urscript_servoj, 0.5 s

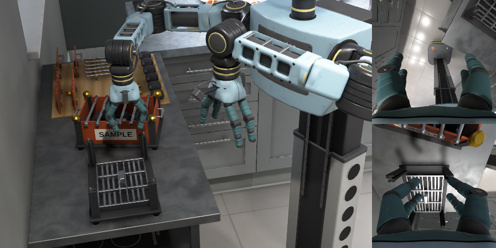R joints 83 62 -82 109 -93 93 72, 457 -266 155, 0 0 -100, -90 43 0, 52, tips 19 -34 131, 19 34 131, -19 34 131, -19 -34 131. L joints 111 40 -88 111 -69 98 -17, 397 109 296, 0 0 -100, 0 -100 0, 112, tips 19 66 131, 19 -66 131, -19 -66 131, -19 66 131. Torso joints 790. Base. Camera 1084 951 960, -48 -71 -51, -81 58 -4
servoj([1.4442, 1.0832, -1.4250, 1.8972, -1.6203, 1.6180, 1.2493]) # right
rq_move(137) # right
set_thumb([0.019, -0.034, 0.131]) # right
set_index([0.019, 0.034, 0.131]) # right
set_middle([-0.019, 0.034, 0.131]) # right
set_ring([-0.019, -0.034, 0.131]) # right
servoj([1.9420, 0.6913, -1.5322, 1.9393, -1.2006, 1.7189, -0.2882]) # left
rq_move(0) # left
set_thumb([0.019, 0.066, 0.131]) # left
set_index([0.019, -0.066, 0.131]) # left
set_middle([-0.019, -0.066, 0.131]) # left
set_ring([-0.019, 0.066, 0.131]) # left
set_torso([0.790])
set_base([0.000, 0.000, 0.0000])

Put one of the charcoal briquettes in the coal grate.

servoj([1.4368, 1.5918, -1.3657, 2.1855, -1.5286, 1.6313, 1.0273]) # right
set_index([0.019, 0.035, 0.131]) # right
set_middle([-0.019, 0.035, 0.131]) # right
servoj([1.9420, 0.6904, -1.5329, 1.9379, -1.2019, 1.7193, -0.2891]) # left
set_base([0.000, 0.000, 0.0001])
